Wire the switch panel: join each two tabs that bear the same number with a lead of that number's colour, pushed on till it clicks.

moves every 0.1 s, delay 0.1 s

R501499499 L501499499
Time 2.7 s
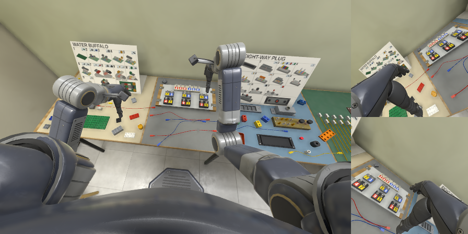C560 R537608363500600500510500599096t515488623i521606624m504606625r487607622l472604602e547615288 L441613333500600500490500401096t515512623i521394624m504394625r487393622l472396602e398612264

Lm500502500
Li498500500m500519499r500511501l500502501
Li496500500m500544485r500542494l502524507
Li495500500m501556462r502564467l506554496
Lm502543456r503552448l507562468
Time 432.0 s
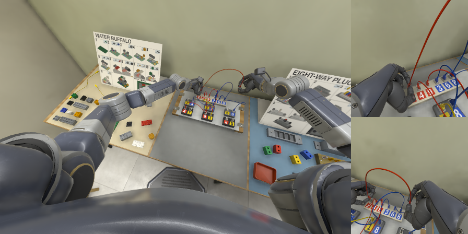C560 R581620362459589521535494594000t518535607i520555608m506545563r490543556l478542551e622577253 L539650383552585489470506405000t519465606i521446607m507455563r490457556l478458551e442595316

hold
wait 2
L499499499
L499500499498500499500
L499501500495499496500
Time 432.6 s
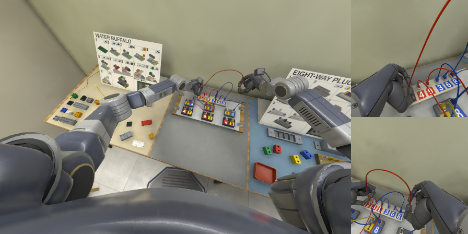C560 R581620362459589521535494594000t518535607i520555608m506545563r490543556l478542551e622577253 L539651383552585489470506405000t519465606i521446607m507455563r490457556l478458551e443595316

L500501500493499494500
L500501500492499493500
L499501500492498493500
L499502499493498494500
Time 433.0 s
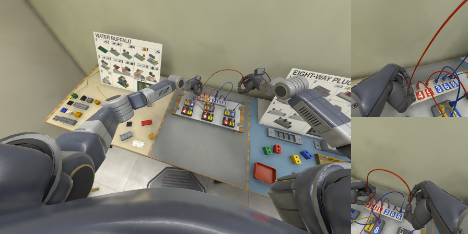C560 R581620362459589521535494594000t518535607i520555608m506545563r490543556l478542551e622577253 L540652383558579481471499404000t519465606i521446607m507455563r490457556l478458551e445597315

L500502499495499495500
L499502499497499498500
L498502499
L499502499500500500500
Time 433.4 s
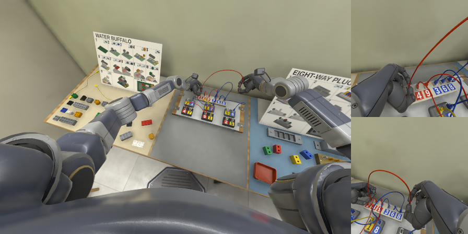C560 R581620362459589521535494594000t518535607i520555608m506545563r490543556l478542551e622577253 L540653383564573476473492404000t519465606i521446607m507455563r490457556l478458551e447599314

L499501499t502491496i499507497
L499500499
Rt502508496i500492495
hold
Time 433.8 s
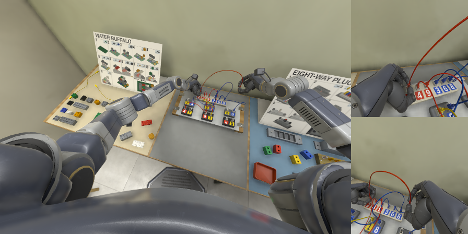C560 R581620362459589521535494594000t518535607i520555608m506545563r490543556l478542551e622577253 L540654383564573476473492404000t519465606i519446608m507455563r490457556l478458551e447599314

hold
hold
hold
L498503498t502488494i502511494m500500501
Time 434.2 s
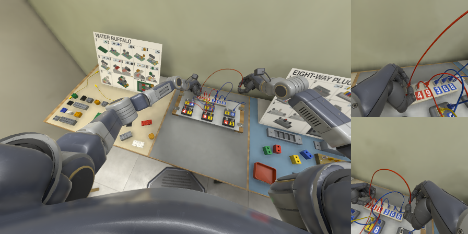C560 R581620362459589521535494594001t519534607i519555608m506545563r490543556l478542551e622577253 L540654383564573476473492404000t519465606i519445608m507455563r490457556l478458551e447599314

L498507497t502484491i503514491
L498509497
L498510496i502516490
L498512495m500500499
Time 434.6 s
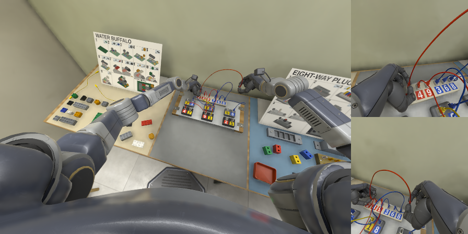C560 R581620362459589521535494594001t519534607i519555608m506545563r490543556l478542551e622577253 L540655384564573477473493404000t520463605i519445608m507455563r490457556l478458551e448600313

L497514495
L496514495t501485493i503515492
hold
hold
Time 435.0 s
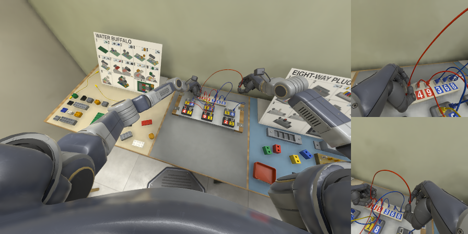C560 R581620363459589521535494594001t519534607i519555608m506545563r490543556l478542551e622577254 L541656384565573477473494404000t520464604i519446607m507455563r490457556l478458551e449600314

L497507496
L498502498t500488495i502512494
L499502498t500496499i501505498
Lt500501500i500500499
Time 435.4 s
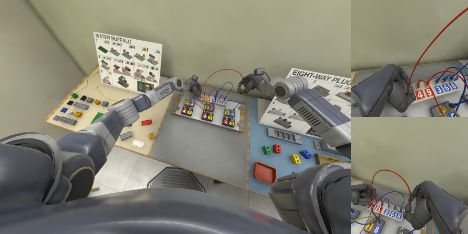C560 R581620363459589521535494594001t519534607i519555608m506545563r490543556l478542551e622577254 L540655384564573477473493404000t520464605i519446607m507455562r490457556l478458551e449600314

Lt500502499i499498499
Lt500503499i499497499
L498502498t500504500i499496500
Lt498512501i498486501m500501505r500502503l500501504
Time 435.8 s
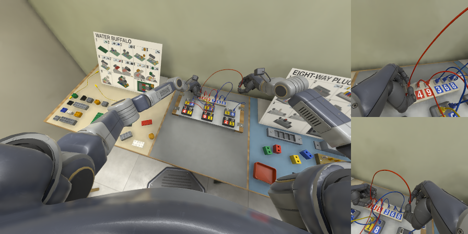C560 R581620362459589521535494594001t519534607i519555608m506545563r490543556l478542551e622577253 L541656383564573476473493404002t520466604i519444606m507455562r490457556l478458551e449600313

Lt498508502i498484502m500501506r500502506l500501503
Lt498505501m500499507r500501504l501502506
Lt499500501i500497501m500500506r500500502l501501503
L498497499i500502500m500500505r500500502l500500503
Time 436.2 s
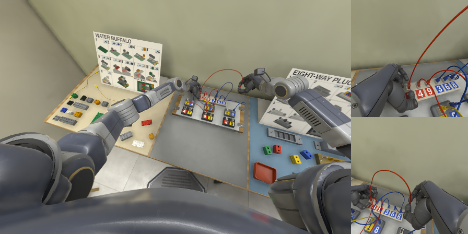C560 R581620362459589521535494594001t519534607i519555608m506545563r490543556l478542551e622577253 L540656383564573476473492404018t518476606i517429607m507456568r490459561l478460555e449600313

L494492500m500501504l500500502
L489488502r500500502e490495504
L491491501r500500502e493495503
Lr500500502l501500501e499498501
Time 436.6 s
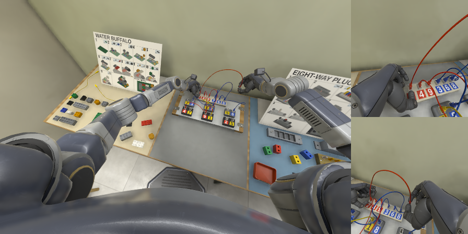C560 R581620362459589521535494594001t519534607i519555608m506545563r490543556l478542551e622577253 L538654384564573476473492404017t517475606i517431608m507456574r490459563l478460558e446599314

Lr500500502
Ll501500501
Lr500501501
Lr500501501
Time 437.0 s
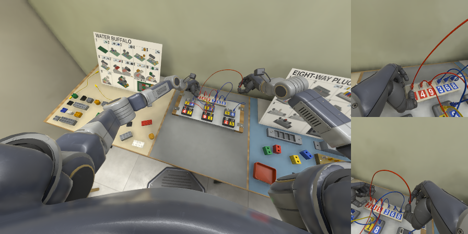C560 R581621362459589521535494594001t519534607i519555608m506545563r490543556l478542551e622577253 L537653384564573476473492404017t517475606i517431608m507456574r490459565l479461559e445599314

L499499499501500501500
L499499499502501503500
L498499499504502506500
L498500499506502509500
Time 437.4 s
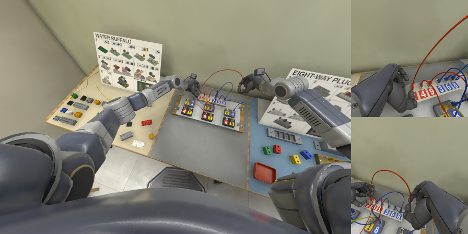C560 R581621362459589521535494594001t519534607i519555608m506545563r490543556l478542551e622577253 L537654384561576477472493404017t517475606i517431608m507456574r490460566l479461559e445598314

L498500499508502510500
Rt500509495 L500500498507502510500
L502500497505502508500
L505500496503501505500
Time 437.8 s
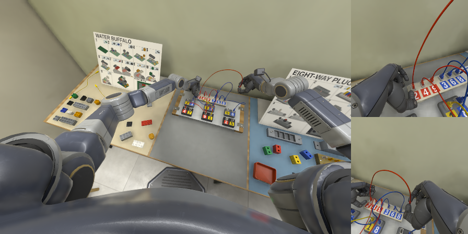C560 R581621362459589521535494594001t519534607i519555608m506545563r490543556l478542551e622577253 L537654384549586484470499405017t517475606i517431608m507456574r490460566l479461559e445595316

L506499496
L505499497
L502499498
L500499498
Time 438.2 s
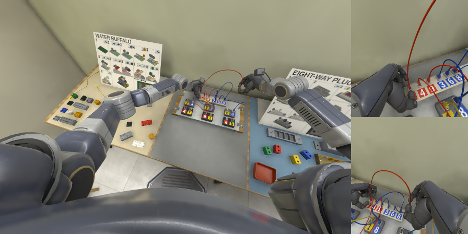C560 R581621362459589521535494594001t518534607i519555608m506545563r490543556l478542551e622577253 L539655383546588485470500405017t517475606i517431608m507456574r490460566l479461559e447593317

hold
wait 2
Lt500495500i500505500
hold
hold
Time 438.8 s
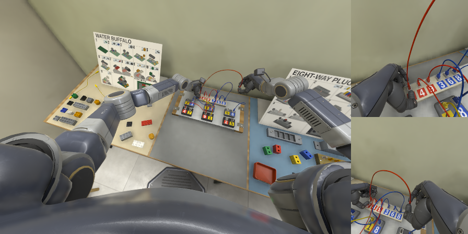C560 R581621362459589521535494594001t518534607i519555608m506545563r490543556l478542551e622577253 L539655383546587485470500405014t517473606i517433608m507456574r490460566l479461559e447593317

Li500505500
Lt500499500i500505500
Lt500499500
Lt500497500i501505500
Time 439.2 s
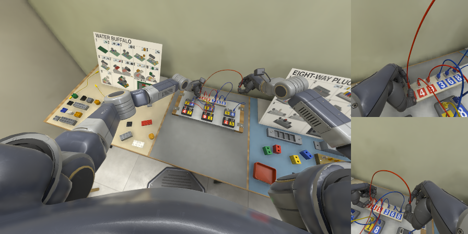C560 R581621362459589521535494594001t518534607i519555608m506545563r490543556l478542551e622577253 L539655383546587485470500405007t517470606i518439608m507456574r490460566l479461559e447593317

Lt500496500i500505500
Lt500496500i500505500
Lt500497500i500500499
Lt500497500i500499500
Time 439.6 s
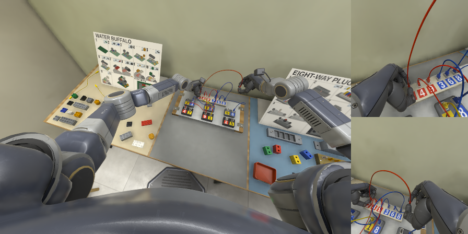C560 R581621362459589521535494594001t518534607i519555608m506545563r490543556l478542551e622577253 L539655383546587485470500405001t517465607i518442608m507456574r490460566l479461559e447593317

Lt500500499i500501500
Li501504499
Lt501498497i501506497m500500497r500500497l500500498
Lt501496498i501506497
Lt501495498i501506497m500500497r500500497l501500497
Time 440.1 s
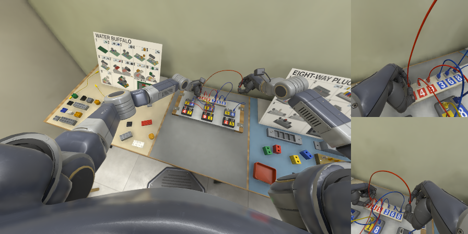C560 R581621362459589521535494594001t518534607i519555608m506545563r490543556l478542551e622577253 L539655383546587485470500405000t518465605i519444608m507456571r490460563l479461557e447593317

Lm500500497r500500497
Lm500500497r500500497l501500498
Lt500496498m500500497r500500497l500500498
Lt500494497i501508496m500500497r500500497l500500498
L499499498500500499500m500500497l500500498
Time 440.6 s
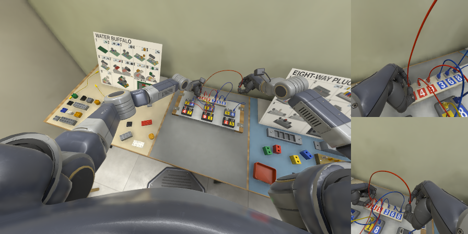C560 R581621362459589521535494594001t518534607i519555608m506545563r490543556l478542551e622577253 L539655383546587485470500405000t518465606i519444608m507456568r490460560l479460555e447593317

L499499499500500498500m500500497r500499497l500499498
Lm500500497l500499498
hold
hold
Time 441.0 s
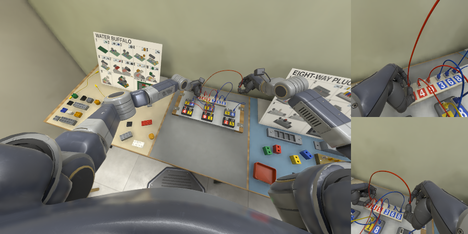C560 R581621362459589521535494594001t518534607i519555608m506545563r490543556l478542551e622577253 L539655383548587485470500405000t517465606i519444608m507456563r490459557l478459552e447594317

Lm500499499r500499499l500499499
L499499498t501492496i502509495
Rt500508495 L498502497t502486493i503514491r499498500
L498506497t502485492i503515490r499498500
L498509496i503516490
L498512495r500499499e503502499
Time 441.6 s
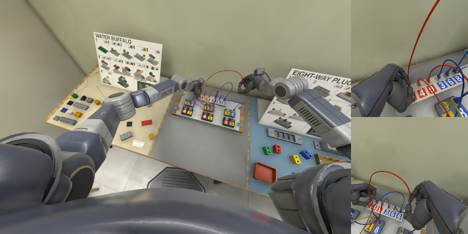C560 R581620362459589521535494594001t518534606i519555608m506545563r490543556l478542551e622577253 L540655384548586486470501405000t518465605i519444608m507455563r490457557l478458551e447594317

L498516495t501485492
L498516494
L498516494
hold
